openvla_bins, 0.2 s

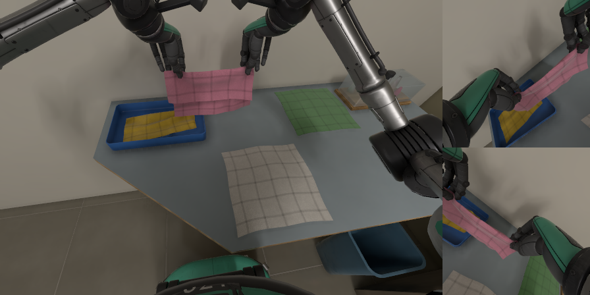R 72 -213 478, -9 62 78, -28 -77 57, 0, tips 16 42 125, 25 52 126, 5 50 126, -13 47 122, -28 49 109. L -107 -191 456, 7 59 80, 0 80 -59, 0, tips 16 -45 122, 20 -58 125, 4 -54 124, -12 -52 122, -28 -54 109. Base. Head -9 46. Camera 470, 2 -60 -80

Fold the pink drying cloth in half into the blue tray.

106 132 124 128 127 127 0 128 128 128 128 128 128 128 128 128 128 128 128 128 128 128 107 133 124 127 127 127 1 128 128 128 128 128 128 128 128 128 128 128 128 128 128 128 128 128 128 128 128
